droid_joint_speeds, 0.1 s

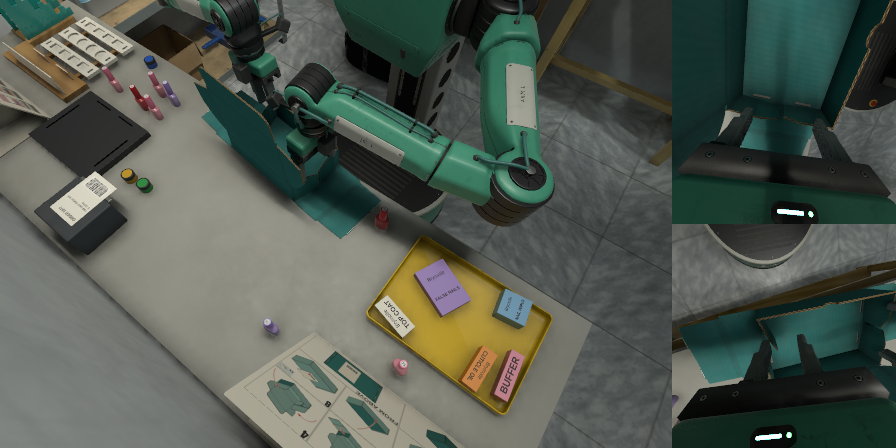R joints 79 37 -70 122 -89 96 -95, 454 -84 103, -1 18 -98, 1 98 18, 36. L joints 86 36 -82 116 90 -96 -11, 495 113 77, 0 0 -100, -100 1 0, 84. Torso joints 462. Base. Camera 832 481 752, -33 -31 -89, -67 74 -1

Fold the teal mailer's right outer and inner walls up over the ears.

[0.12, 0.45, -0.02, -0.05, 0.10, 0.16, -0.46, 0.39, 0.01, 0.01, 0.01, 0.00, 0.02, -0.01, 0.00, 0.23, -0.011, 0.000, 0.000, 0.00]
